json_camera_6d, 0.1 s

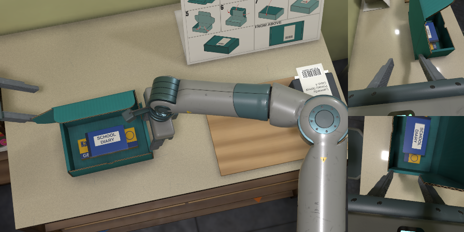R -62 44 1295, -18 35 92, -23 -92 31, 74. L -369 -32 1260, 62 10 78, 23 92 -30, 74. Base. Camera 1324, 0 -32 -95
{"right": {"position": [-0.062, 0.044, 1.295], "rotation": [-0.957, 0.156, -0.245, -0.230, -0.923, 0.308], "gripper": 0.074}, "left": {"position": [-0.369, -0.032, 1.260], "rotation": [0.751, -0.369, -0.548, 0.233, 0.924, -0.303], "gripper": 0.074}, "base": [0.000, 0.000, 0.000]}

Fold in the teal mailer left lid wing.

{"right": {"position": [-0.062, 0.047, 1.304], "rotation": [-0.958, 0.163, -0.234, -0.232, -0.923, 0.308], "gripper": 0.074}, "left": {"position": [-0.332, 0.000, 1.250], "rotation": [0.748, -0.369, -0.551, 0.233, 0.924, -0.303], "gripper": 0.075}, "base": [0.000, 0.000, 0.000]}
